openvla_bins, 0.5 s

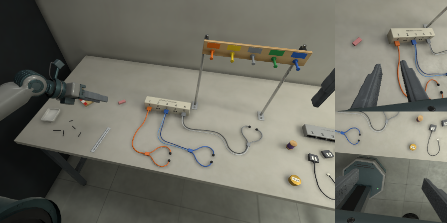R 398 -11 396, 0 63 77, 96 21 -17, 128. L -282 -52 781, 52 14 85, 85 -2 -52, 38. Camera 809, 0 -63 -78

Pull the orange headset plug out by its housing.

129 128 128 128 128 128 255 192 137 199 96 91 156 75
